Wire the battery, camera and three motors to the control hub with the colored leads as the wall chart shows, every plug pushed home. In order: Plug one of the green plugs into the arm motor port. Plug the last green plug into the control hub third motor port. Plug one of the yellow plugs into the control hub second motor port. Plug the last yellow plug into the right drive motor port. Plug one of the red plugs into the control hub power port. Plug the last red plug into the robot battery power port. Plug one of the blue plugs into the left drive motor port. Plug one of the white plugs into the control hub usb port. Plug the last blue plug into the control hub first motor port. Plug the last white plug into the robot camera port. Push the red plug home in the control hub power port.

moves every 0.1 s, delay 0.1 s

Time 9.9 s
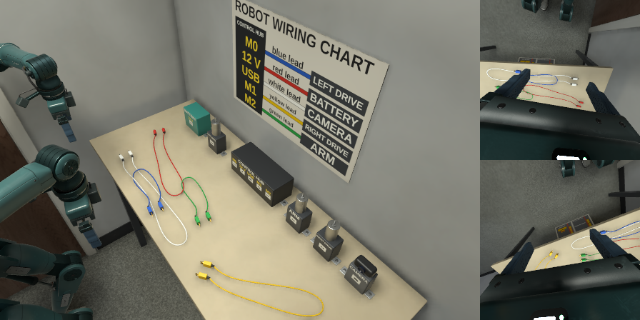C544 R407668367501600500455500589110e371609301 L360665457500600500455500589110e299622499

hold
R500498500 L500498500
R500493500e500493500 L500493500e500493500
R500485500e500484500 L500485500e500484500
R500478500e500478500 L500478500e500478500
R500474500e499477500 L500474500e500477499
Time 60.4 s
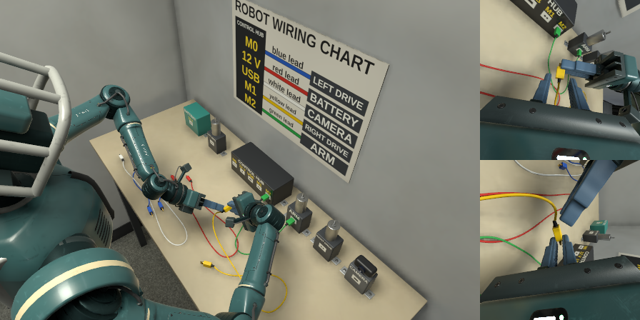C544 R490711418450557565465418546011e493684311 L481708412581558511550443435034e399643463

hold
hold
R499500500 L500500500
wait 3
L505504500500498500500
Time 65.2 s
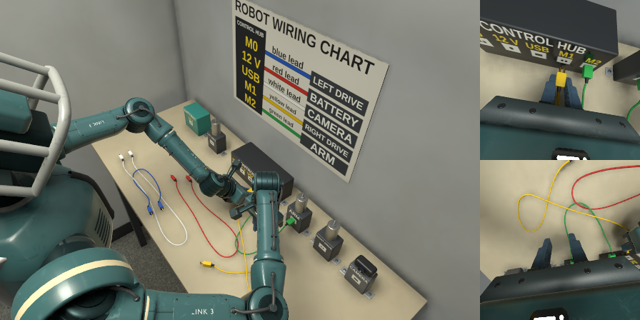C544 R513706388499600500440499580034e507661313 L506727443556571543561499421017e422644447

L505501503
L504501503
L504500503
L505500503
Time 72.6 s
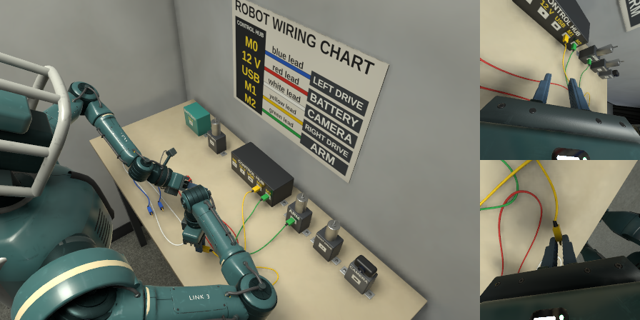C544 R467721385498600495470495405011e503667321 L467708430581558511550443435034e372644470

R511495513488535507500
R512496514489535509500
R511496514490534510500
R511496515492534511500
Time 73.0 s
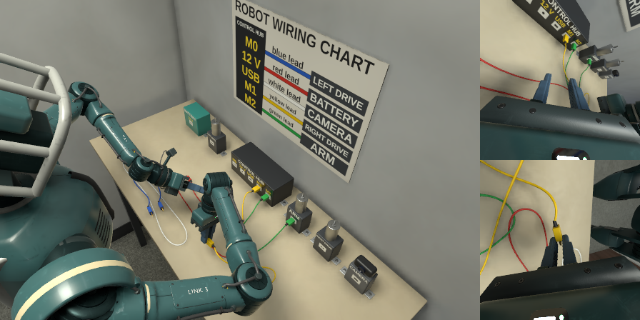C544 R472718391478596481427471438011e501667327 L467708430581558511550443435034e372644470

R510496516494534512500
R511497517495535513500
R511496518497535513500
R511496519499535514500
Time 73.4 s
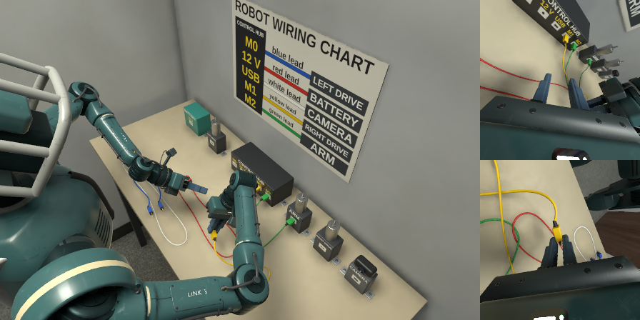C544 R476716398453588490414452482011e499669328 L467708430581558511550443435034e372644470

R512495520501534514500 L501500498
R513496521502534514500 L508500488
R514495521504534513500e499510481 L517500478
R515496521506535513500e498512476 L521500472
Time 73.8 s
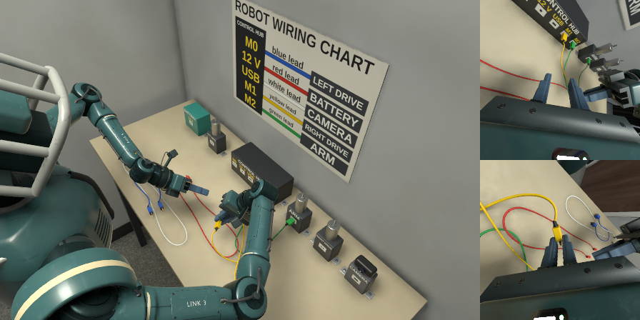C544 R481714405439578514424437517011e498673324 L468708428581558511550443435034e374645470

R516495521507535512500 L521500472
R515495520508531511500 L519500474
R513495517508526508500 L516500478
R509497512506519505500 L512499484
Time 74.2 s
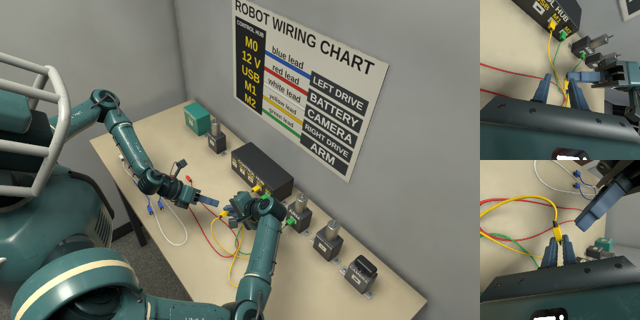C544 R488712415443562554455422543011e497679314 L477708416580558511550443435034e389648466

R507498508504513503500 L507499490
L503500496
R501500501501502501500
hold
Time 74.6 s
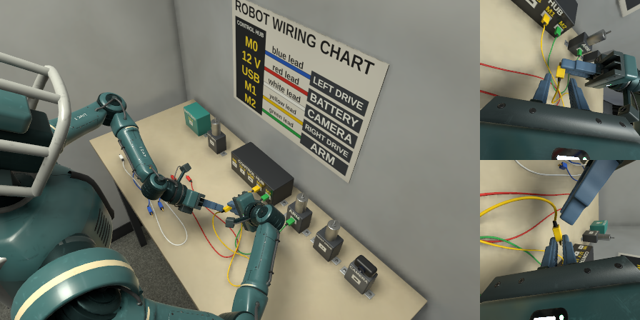C544 R490711418450557565465418545011e495682310 L480708412580558511550443435034e395650463

R499500500500500500500
hold
hold
R500500500
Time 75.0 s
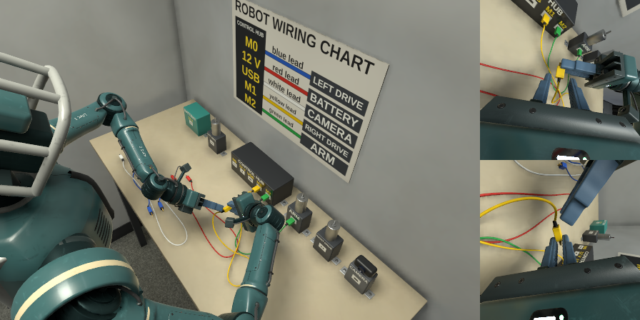C544 R490711418450557565465418545011e495682310 L480708412581558511550443435034e395650463

hold
L501501500
L505504500501499499500e507501497
L509507500501498499500
L511509501501498500500
L511508502
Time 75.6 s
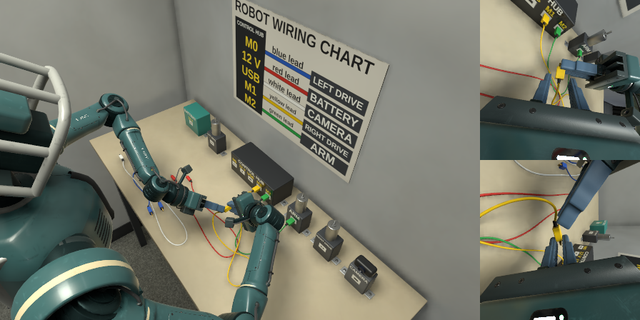C544 R490711418450557565465418545011e495682310 L482709412581558512550443435034e397650462

L510507501
L509506501
L505504501
L502502501
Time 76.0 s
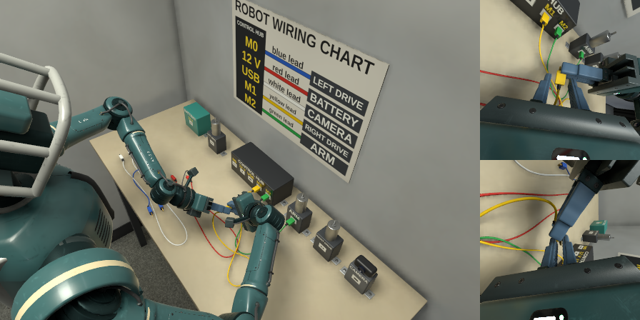C544 R490711418450557565465418545011e495682310 L486712413581558513551443436034e400652461

hold
L500500500500500500466
hold
hold
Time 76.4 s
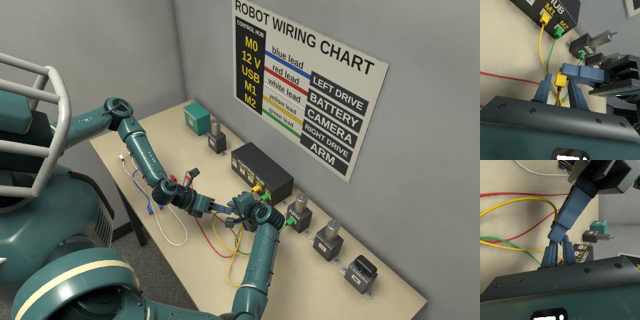C544 R490711418450557565465418545011e495682310 L487713413581558513551443436028e400652460

hold
hold
hold
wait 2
R500500500500500500515
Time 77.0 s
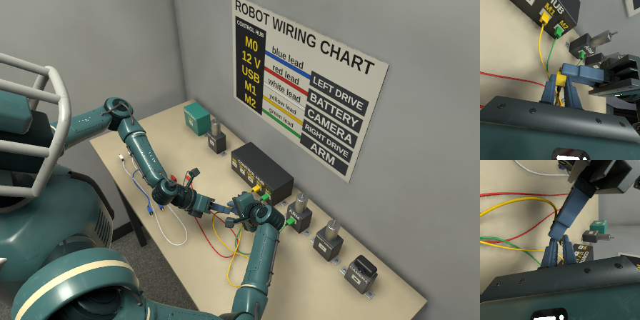C544 R490711418450557565465418545011e495682310 L487713413581558513551443436017e400652460

hold
hold
hold
R504496495
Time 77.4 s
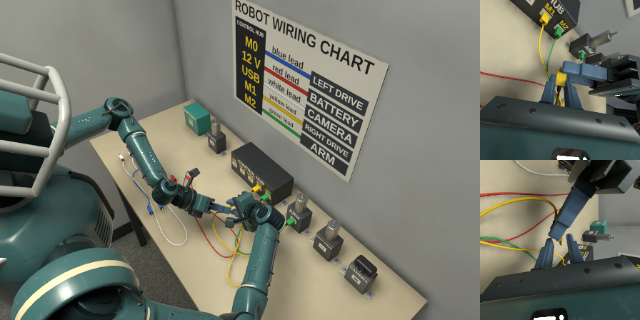C544 R490711418450557565465418545026e495682310 L487713413581558513551443436017e400652460

R511489486
R518486477495500497508 L503501501504501504500
R521489472488500491500 L509501504511501512500
R522495470481500486500 L514501506518501518500
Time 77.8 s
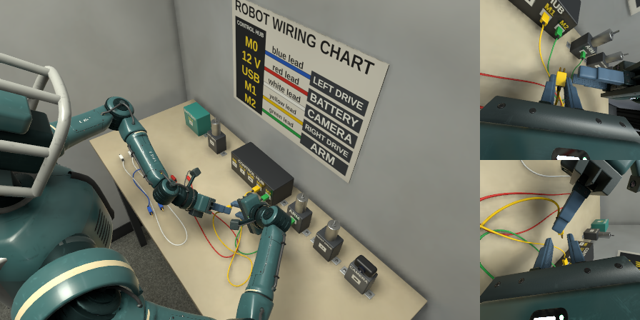C544 R495707411452561563463421549033e497680306 L488713414578560515553448433017e401651460

R524500468475499482500 L516500507521501519500
R525501466471499479500 L515500508522501518500
R526500466470500478500 L515498509523501515500
R527500465470500478500e513470512 L512498506519501511500
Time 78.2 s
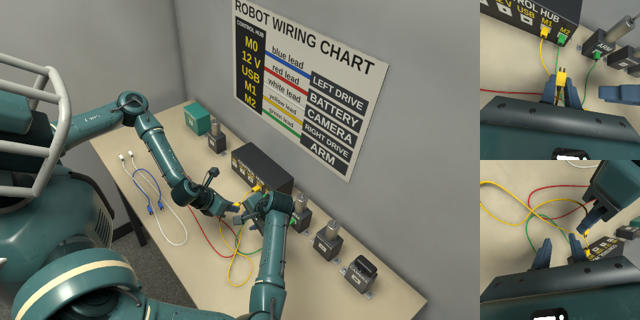C544 R504707400469586540447449568034e504669305 L493713416563571531561480423017e417641452

R527499465471500478500 L507499503510501505500
R521498472477500482500
R510498486488500491500 L499500501
R502499496496499498500 L499500500500500500500
